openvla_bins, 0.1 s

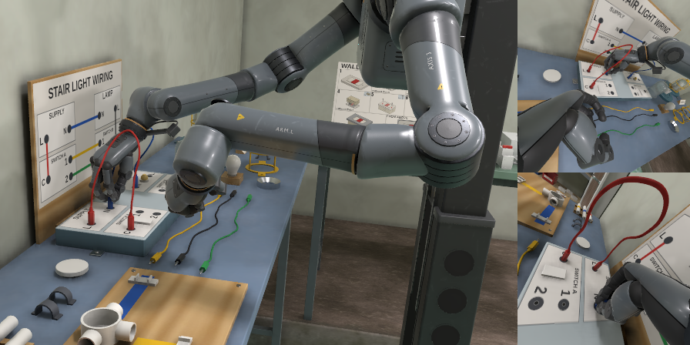R -319 50 1273, -11 95 30, -63 17 -76, 0, tips 15 39 123, 24 48 123, 6 60 125, -14 43 56. L -97 43 1084, 44 26 86, 89 -28 -37, 10, tips 17 -28 107, 26 -65 109, 6 -44 75, -13 -40 67. Base. Camera 1366, 6 -95 -30

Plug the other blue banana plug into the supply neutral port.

128 127 127 128 128 128 4 128 127 128 128 130 128 128 129 128 128 128 128 127 133 129 117 126 135 29 128 128 128 128 128 128 128 128 128 128 128 128 128 128 128
